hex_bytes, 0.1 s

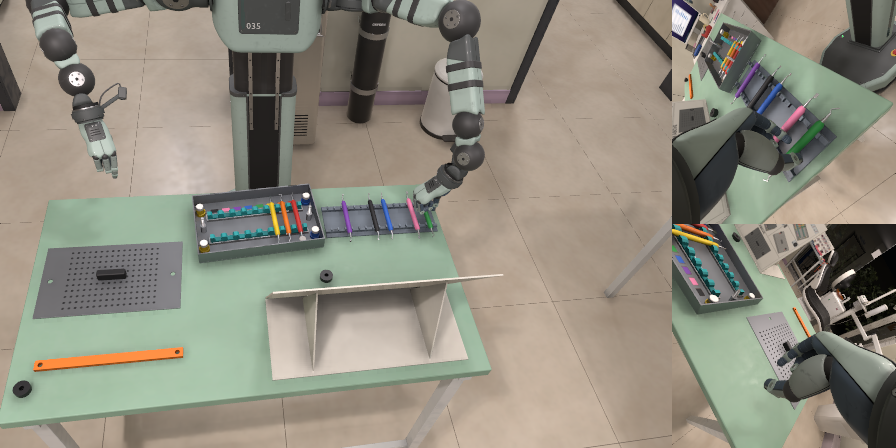R -412 907 875, 0 100 0, 46 0 -89, 13, tips 12 21 104, 12 58 106, 5 37 62, -8 33 55. L 342 1013 918, 24 97 4, 96 -25 15, 9, tips 12 -24 105, 13 -55 106, 6 -36 63, -8 -34 56. Base. Camera 1048, 8 77 64, 99 -11 0

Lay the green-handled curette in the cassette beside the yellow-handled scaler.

800800800800800800D6F8008008008008008008008008008008008008047F781E800800800E59800800800800800800800800800800800800800800800
